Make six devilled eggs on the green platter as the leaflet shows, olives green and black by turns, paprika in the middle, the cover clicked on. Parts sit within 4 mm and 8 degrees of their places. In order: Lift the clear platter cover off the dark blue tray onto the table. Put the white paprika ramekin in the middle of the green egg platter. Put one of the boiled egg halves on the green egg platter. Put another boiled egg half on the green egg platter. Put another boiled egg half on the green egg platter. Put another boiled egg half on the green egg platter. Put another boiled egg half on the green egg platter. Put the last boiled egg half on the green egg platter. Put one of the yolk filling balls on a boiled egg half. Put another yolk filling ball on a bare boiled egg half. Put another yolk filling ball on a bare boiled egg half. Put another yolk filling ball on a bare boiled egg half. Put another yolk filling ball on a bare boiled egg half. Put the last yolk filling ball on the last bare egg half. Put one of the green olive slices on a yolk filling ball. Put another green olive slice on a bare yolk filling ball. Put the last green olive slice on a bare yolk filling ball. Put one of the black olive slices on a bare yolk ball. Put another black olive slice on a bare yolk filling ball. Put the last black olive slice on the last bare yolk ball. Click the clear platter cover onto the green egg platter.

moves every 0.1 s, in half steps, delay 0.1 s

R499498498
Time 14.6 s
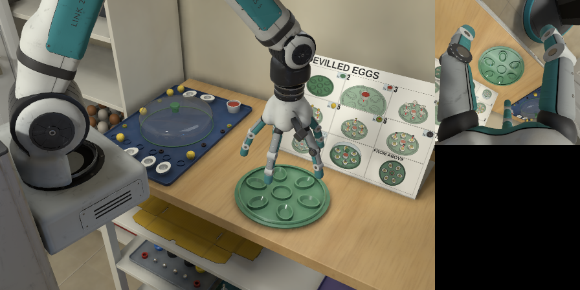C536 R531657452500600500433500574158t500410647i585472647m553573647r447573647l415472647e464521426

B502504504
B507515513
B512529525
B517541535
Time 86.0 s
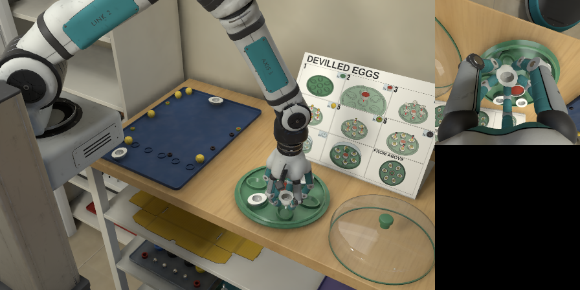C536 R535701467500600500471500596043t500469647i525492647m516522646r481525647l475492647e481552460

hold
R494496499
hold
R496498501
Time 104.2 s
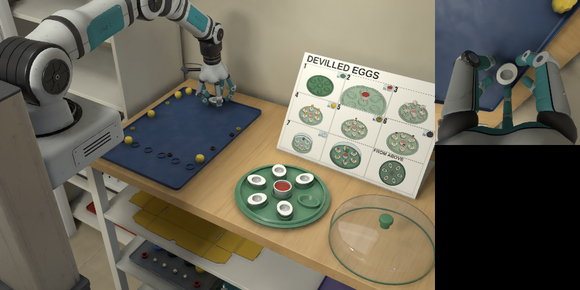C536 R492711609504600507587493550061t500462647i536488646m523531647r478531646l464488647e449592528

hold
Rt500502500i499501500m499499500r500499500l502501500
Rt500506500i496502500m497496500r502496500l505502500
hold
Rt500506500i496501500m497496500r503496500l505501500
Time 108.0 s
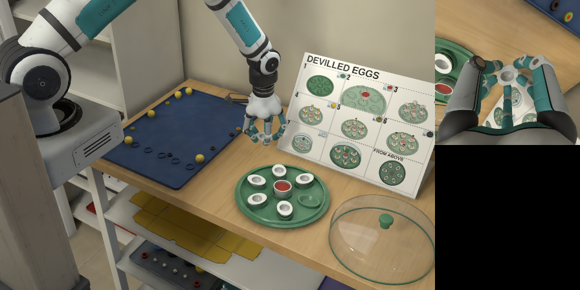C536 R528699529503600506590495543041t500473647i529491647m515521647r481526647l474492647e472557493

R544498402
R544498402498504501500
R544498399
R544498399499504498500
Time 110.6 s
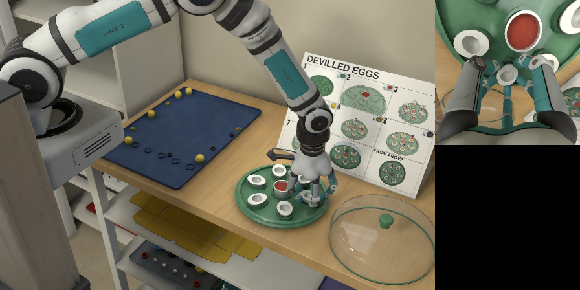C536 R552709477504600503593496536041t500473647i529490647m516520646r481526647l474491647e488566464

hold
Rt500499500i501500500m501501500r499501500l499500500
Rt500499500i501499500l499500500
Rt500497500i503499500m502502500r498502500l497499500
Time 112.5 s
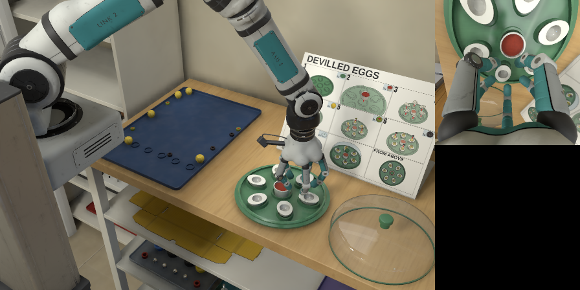C536 R544699482505600503593495536047t500468646i531490646m519525647r481526647l470490647e481554467

R406486559497506497500t500504500i495501500m497497500r503496500l505502500
R406490559497506497500i497501499m498497499r502497499l504501499
R405494560497506497500t500508497i490503495m493491495r506491495l511504495
R405496560497504497500t500501500i498501500m499499500r500499500l501500500
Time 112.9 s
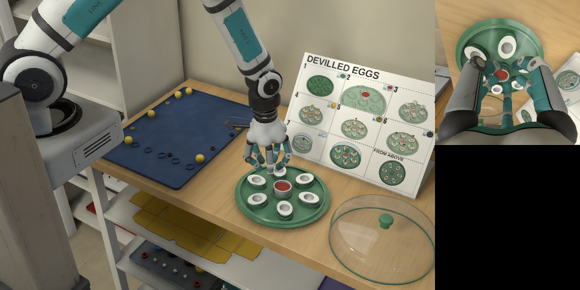C536 R527695494507600501594493532035t500474646i525492646m515521647r485521647l476492647e472545476

R405498560497504497500t500503499i496502499m497496498r503496498l505502498
R406498559497506497500t500498502i504499503m503504503r498504503l495498503
R406498559499506498500i502499501
R406498559500506497500t500498501r498503502l496499502
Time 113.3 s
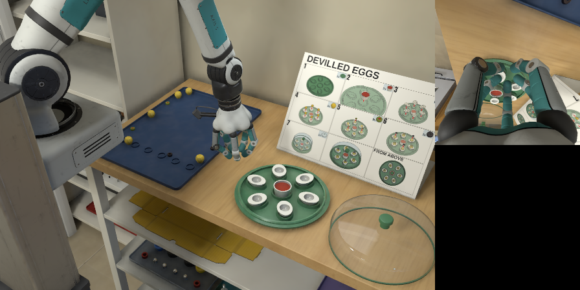C536 R504695509511599497595490528026t500478646i520494645m512516645r488516645l481494645e462540486

R406500559499506496500m501501500
R411502555l499500500
R427508544500502500500
R449512529500502500500
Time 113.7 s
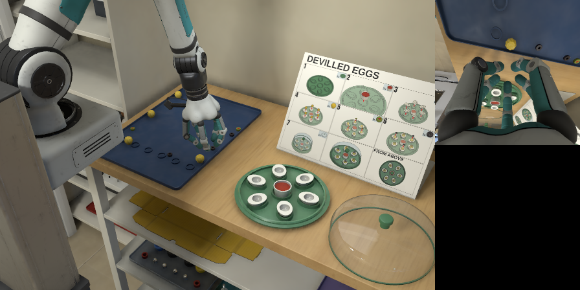C536 R484695522514599496596488525031t500476647i522493646m514519646r486519647l478493647e450538497

R473508514
hold
R500500497
hold
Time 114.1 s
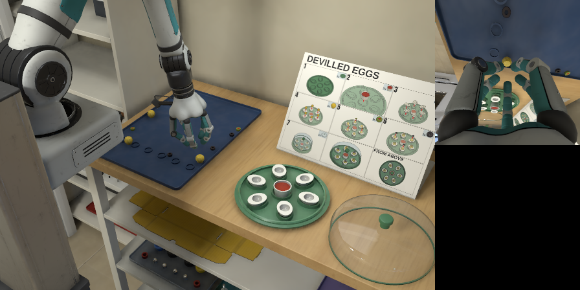C536 R477697527514599495596488524031t500476647i523493646m514519646r486519647l477493647e447539501

hold
hold
R502498496
R503500495
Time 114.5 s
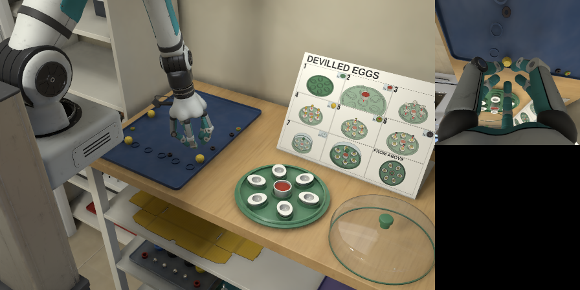C536 R477697527514599496596488524031t500476647i523493646m514519646r486519647l477493647e447539501

hold
hold
hold
R507528496
R513558494
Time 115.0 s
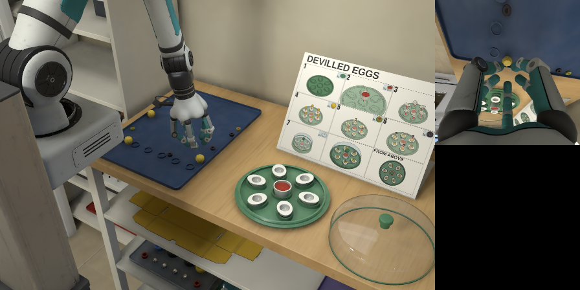C536 R477697527514599496596488524031t500476647i523493646m514519646r486519647l477493647e447539501

R511564494
R505550496
R500526497
hold
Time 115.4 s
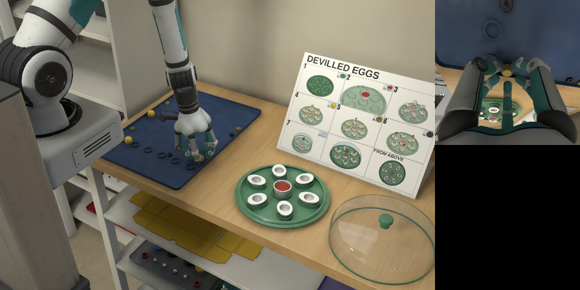C536 R479708526513599495596488524031t500476647i523492646m514519646r486519647l477493647e453549507

hold
Rt500502500m499499501r501498500l502501500
Rt500505500i496501501m497497501r503496500l505502500
Rm497496500
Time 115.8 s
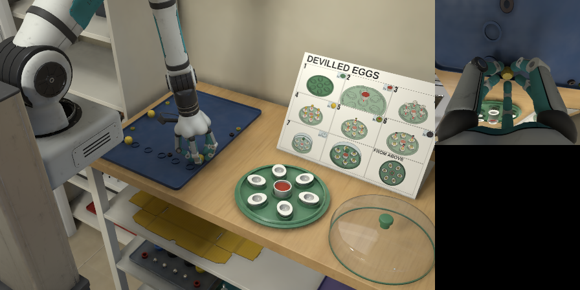C536 R479710526514599496596488524031t500476647i523492646m514519646r486519647l477493647e454550507

Rt500505500i496502500m496495499r503495499l506502499
Rt500505500i494502500m496495500r503495500l506502500
Rt500505500i495502500m497495500r503496500l505501500
Rt500500499i495502500m500500499r500500499l500500499
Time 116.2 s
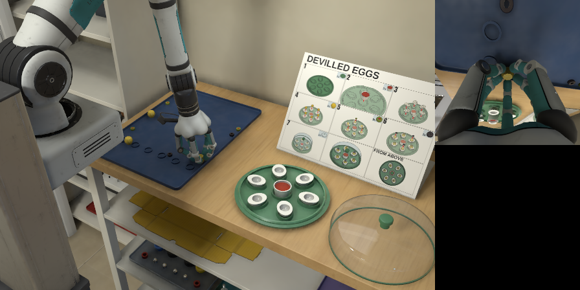C536 R479710526514599496596488524021t500482647i518494647m511515647r489515647l483495647e454550507

Rt500504498i496501497m497495497r503496497l505501497
Ri495501496m496494496r504495496l506502496
hold
Rt500504498m497495497
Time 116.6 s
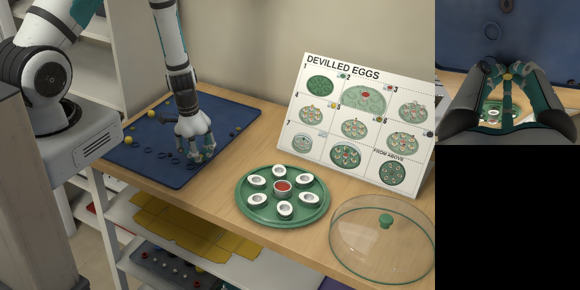C536 R479710526514599496596488524019t500482647i517495647m510514647r490514647l484495647e453550507

Rr503496498
Ri496502498
R500496497
R500482497
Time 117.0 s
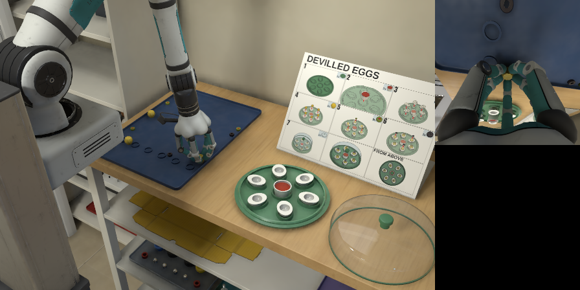C536 R479710526514599496596488524018t500483647i517494646m510514647r490514647l484495646e454550507

R506464495
R528452477501500502500
R552450460
R574462445501500504500m496496498l505501498
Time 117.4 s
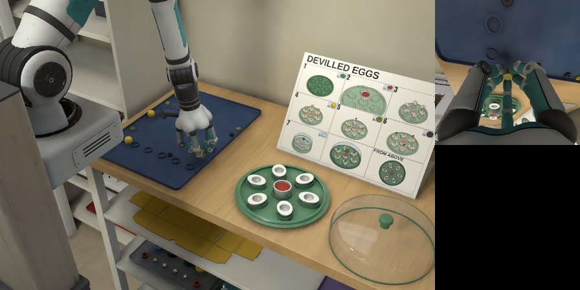C536 R482704524513599496596488524019t500483647i517495646m510514647r490514647l484495646e453545502

R583478437502500506500
R587488436501500504500
R587492436501500504500
R586496435501500504500
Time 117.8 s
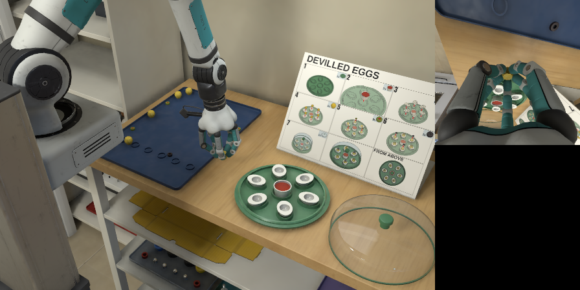C536 R499698512510599497597491524019t500483647i517495646m510514647r490514647l484495647e461542490

R583500437500500503500i497500499l505502498
R566506448
R546512465500498500500
R522508482
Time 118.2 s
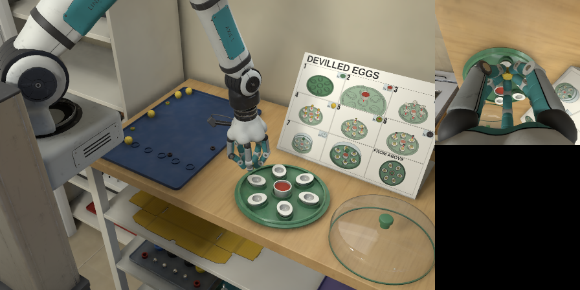C536 R516699498507600498597494524019t500483647i517495646m510514647r490514647l484495647e470545480

R505500493500500500500
hold
hold
hold
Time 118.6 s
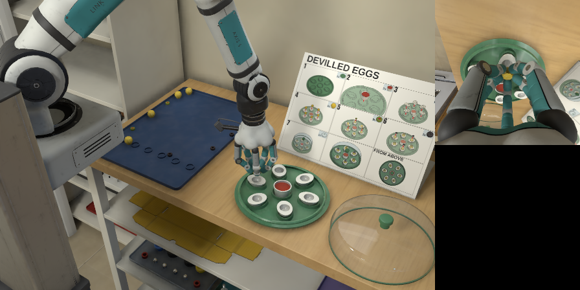C536 R519700496506600498597494524019t500483647i517495646m510514647r490514647l484495647e472547478

hold
R497498500
hold
hold
hold
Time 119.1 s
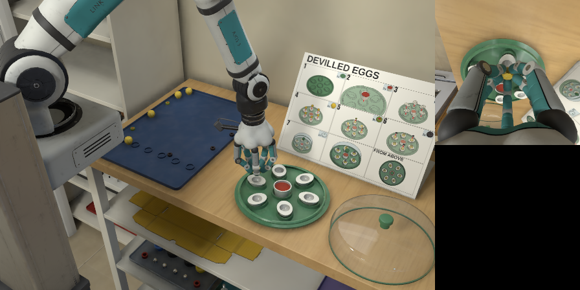C536 R519700496506600498597494524019t500483647i517495646m510514647r490514647l484495647e472547479

R499516498
R499532498
R500532500
R500520500t500503499i498501499m496497498r502496498l504502498
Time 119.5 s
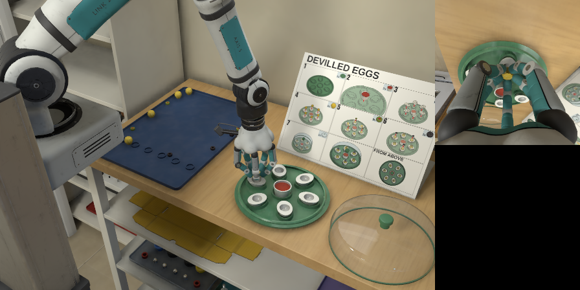C536 R519704496506600498597494524019t500483647i517495646m510514647r490514647l484495647e474549479

R496510498t500501499i499500499m499499499r501499499l501501499
Rt500499500i501500500m500501500r500501500l499500500
R499498498m501501500r500501500
Rt500499500i501499500r499501500
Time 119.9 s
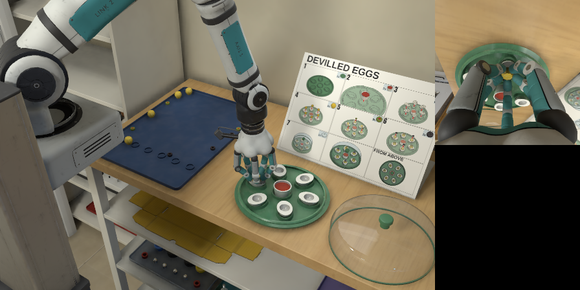C536 R519707496506600498597494524021t500481647i517494646m511515647r489515647l483495647e475552480

Rt500499500i501499500m501501500l499499500
Rt500497500i503499500m502503500r498502500l497499500
Rt500495500i505498500m504505500r497504500l494498500
Ri504499500
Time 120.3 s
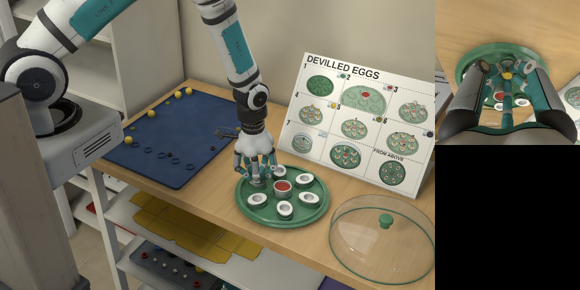C536 R519706496506600498597494524025t500479647i519494646m512517647r488516647l481494647e475552480

Rm502502499
hold
hold
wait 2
R496474501
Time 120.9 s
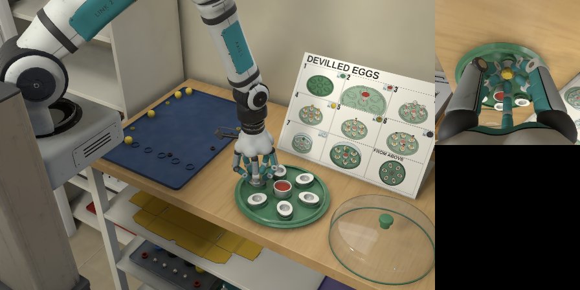C536 R519706496506600498597494524032t500476647i522493646m514519646r486519647l477493647e475552480

R487452506
R458446521
R428456538
R411468550
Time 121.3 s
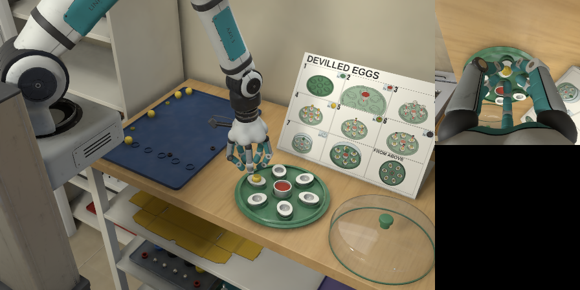C536 R513698500507600498597494524032t500476647i522493646m514520646r486519647l477493647e470545480

R405480552500500503500
R405488552501500504500
R405492552
R405494552503500503500
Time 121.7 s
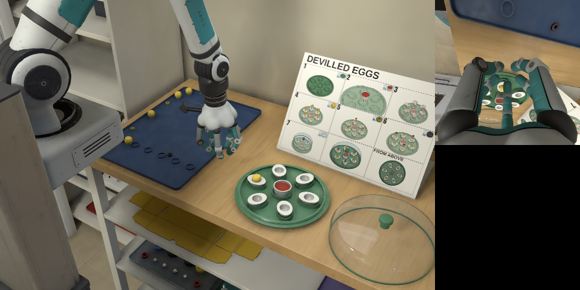C536 R495694510506600498597495524032t500476647i522493646m514520646r486519647l477493647e459538487

R405498552
R407498553501500504500
R405498552
R405500552503500503500
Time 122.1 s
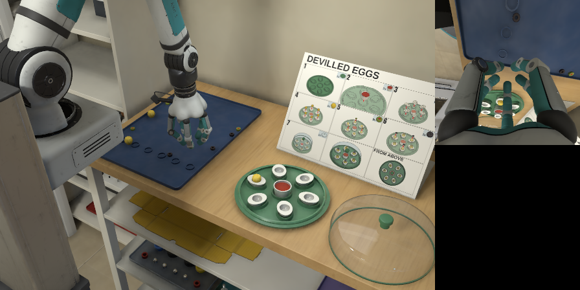C536 R475693522504600498597496524032t500476647i522493646m514520646r486519647l477493647e448536496

R405500552503500503500
R405500552501500504500
R405498552501500504500
R407498553
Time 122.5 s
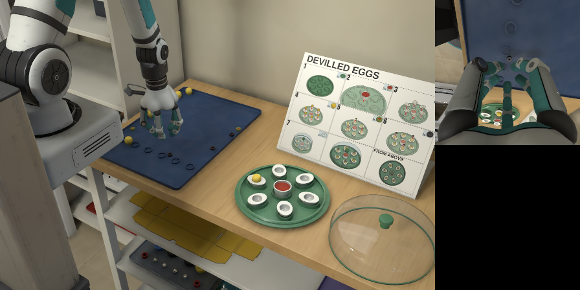C536 R451693536502600499597498524032t500476647i522493646m514520646r486519647l477493647e436535503

R408500552503500503500
R407502551
R411502550501500504500
R428506541
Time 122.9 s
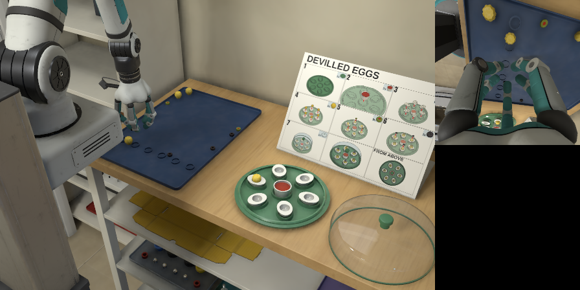C536 R431694548501600499597499524032t500476647i522493646m514520646r486519647l477493647e423536510

R450510528
R475506513
hold
R500498497
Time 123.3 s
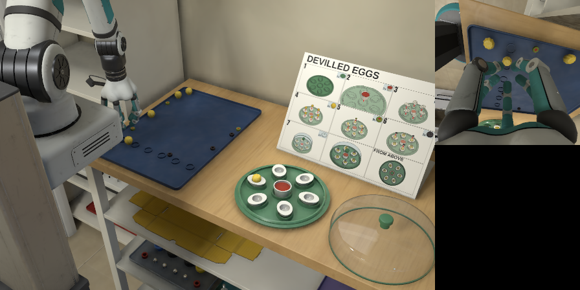C536 R422695554500600499597500524032t500476647i522493647m514519646r486519647l477493647e416539514

hold
hold
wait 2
R503498497
hold
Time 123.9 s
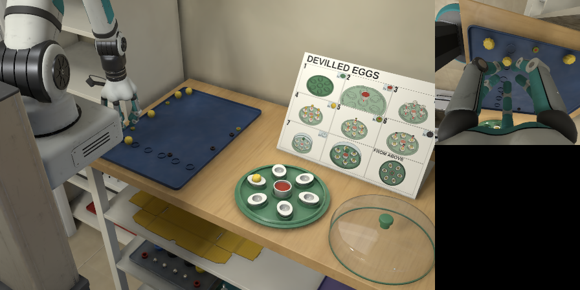C536 R422695554500600500597500524032t500476647i522493647m514519646r486519647l477493647e416539514

hold
hold
R501532494
R501564494
R502570496
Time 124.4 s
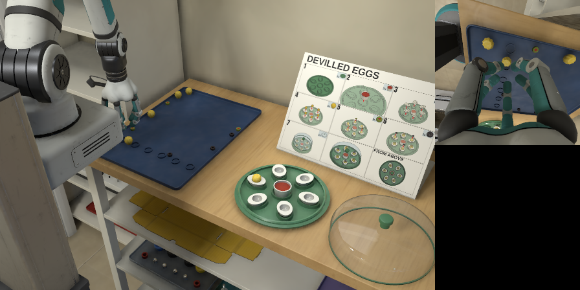C536 R422698553500600500597500524032t500476647i522493646m514520646r486519647l477493647e417541515

R500556497
R500530497
R500508497
hold
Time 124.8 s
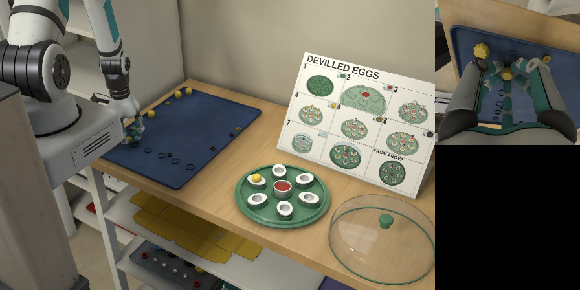C536 R422710553500600499597500524032t500476647i522493646m514520646r486519647l477493647e418550523

Rt500503499i499500500m499499500r501498499l503501499
Rt500506499i495501500m497496500r503496499l506502499
Rt500506500r503496500
Ri495502500m497496500l505501500
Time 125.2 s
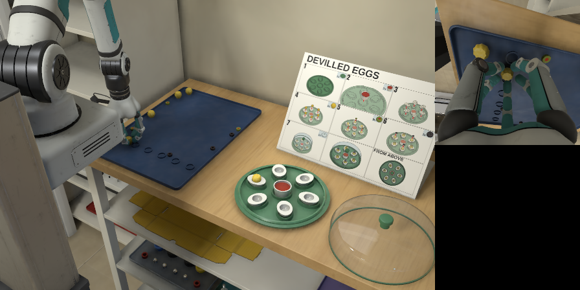C536 R422710553500600500597500524028t500479646i521493647m514519646r487518646l479494647e418550523

Rt500504500i495502500m497496500r503497500l504501500
Rt500505500i495502500m497496500r503496500l504501500
Rt500501500i495502500m499500500r502498500l500500499
Rt500503498i496502497m497496497r503496497l505501497
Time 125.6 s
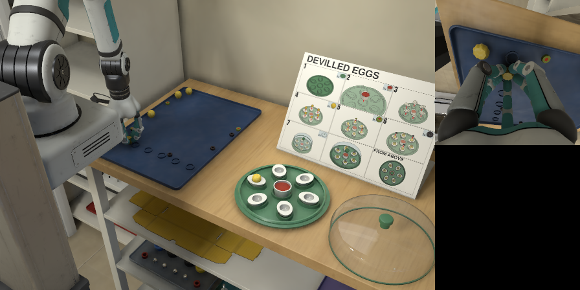C536 R422710553500600500597500524020t500483647i516494647m511515647r489515647l483495647e418550523

Ri496502497
hold
hold
R502480496l504502498
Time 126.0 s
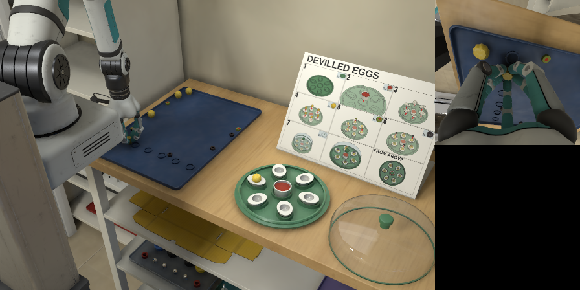C536 R422710553500600499597500524019t500483646i516495647m510514646r489514646l484495646e418550523

R506462492
R529450476
R556450454
R575462441
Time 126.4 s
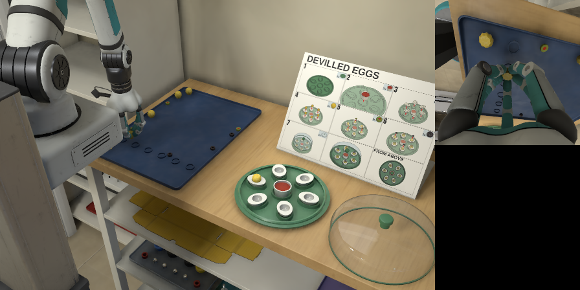C536 R426702550500600500597500524019t500483646i516495647m511514646r489514646l484495646e419545518

R583476434
R585486433
R586492432
R586494432
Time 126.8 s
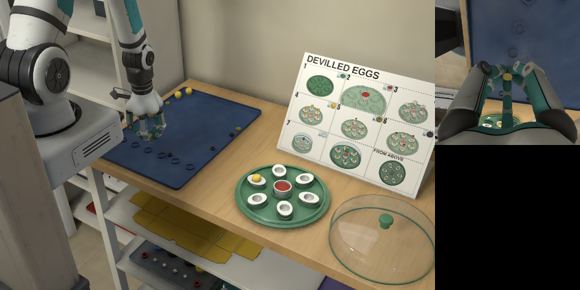C536 R444698536500600500597501524019t500483646i516495647m511514646r489514646l484495646e431538509

R587496429i496501497
R587498429
R586498432
R586498432
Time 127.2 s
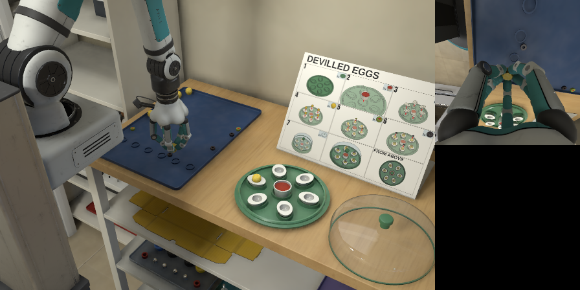C536 R463697521499600500597501524019t500483646i515495646m511514646r489514646l484495646e444537500

R588500430
R588500430
R589498432
R588498433
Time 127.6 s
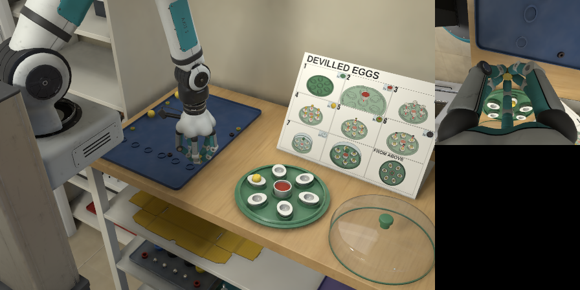C536 R479697508499600500597501524019t500483646i515495646m511514646r489514646l484495646e456537489

R586500432
R586500432
R586500432
R588500433
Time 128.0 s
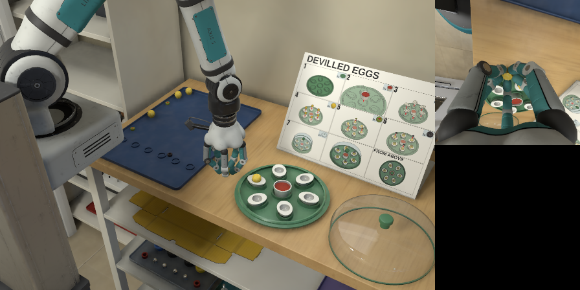C536 R501697491500600500597500524019t500483646i515495646m511514646r489514646l484495646e466539477

R582502436
R565506447
R546510462t500503498i497501499l504501499
R523506481
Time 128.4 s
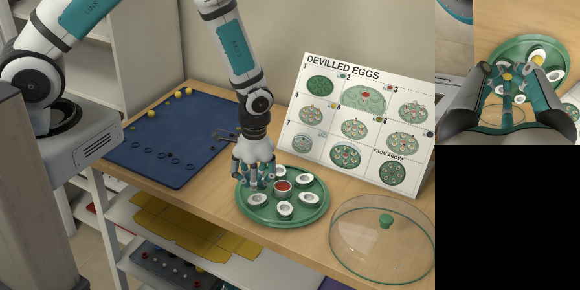C536 R517698479499600500597501524019t500483646i515495646m511514646r489514646l484495646e473544468

hold
R497498500
hold
hold
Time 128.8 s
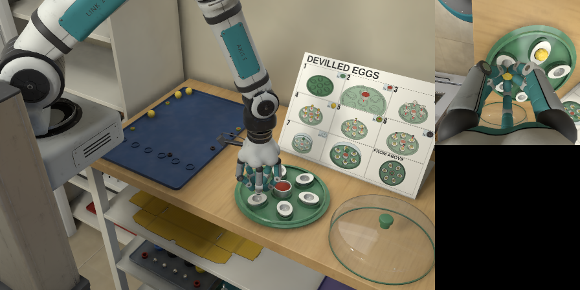C536 R519699477500600500597500524018t500484646i516495646m511514646r489514646l484495647e475545466

hold
R497498500
R496498501
hold
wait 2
